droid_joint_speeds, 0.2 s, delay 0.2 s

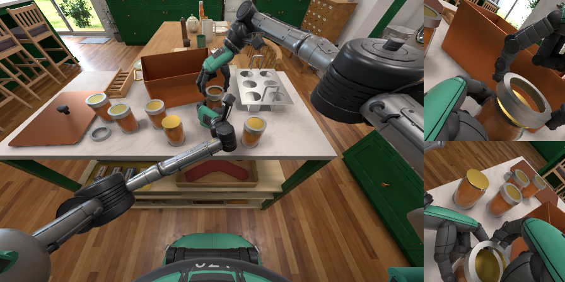R joints 102 5 -90 31 127 -86 -81, 615 -9 119, 0 -1 -100, -27 96 0, 62, tips 15 7 124, 24 85 125, 6 84 125, -11 42 56, -22 42 51. L joints 48 10 -65 92 -34 -87 157, 614 -10 51, 88 -32 -34, -34 -94 0, 55, tips 15 -12 124, 24 -81 125, 6 -83 125, -10 -42 56, -22 -42 51. Torso joints 215. Base. Head 0 43. Camera 150 0 416, 61 0 -79, 0 -100 0

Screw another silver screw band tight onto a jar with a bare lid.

[0.19, 0.80, -0.42, 1.48, 0.09, 1.14, 1.33, 0.51, 0.001, -0.006, 0.000, 0.000, 0.000, 0.000, 0.000, 0.000, 0.000, 0.000, 0.000, 0.000, 0.000, 0.000, 0.000, 0.01, -0.01, 0.00, 0.00, 0.00, -0.01, -0.01, 0.58, 0.000, 0.000, 0.000, 0.000, 0.000, 0.000, 0.000, 0.000, 0.000, 0.000, 0.000, 0.000, 0.000, 0.000, 0.000, -0.004, 0.000, 0.000, 0.00, 0.00, 0.00]
